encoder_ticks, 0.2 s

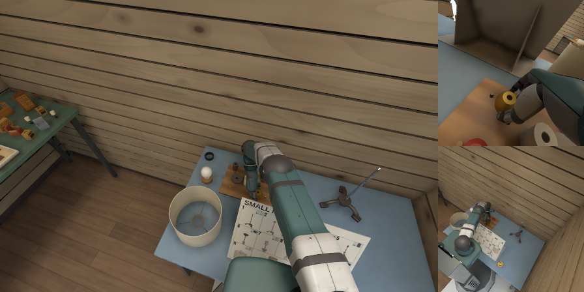R joints -24 91 46 85 -146, 503 164 765, 0 -37 -93, -100 4 -2, 31, tips 15 14 125, 15 77 125, 6 44 72. Torso joints 742. Base. Camera 12 197 1692, 60 20 -78, 32 -95 0
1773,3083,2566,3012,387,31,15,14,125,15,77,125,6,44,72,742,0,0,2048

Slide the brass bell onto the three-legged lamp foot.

1773,3066,2587,3008,387,15,17,40,119,18,52,119,6,44,69,742,0,0,2048
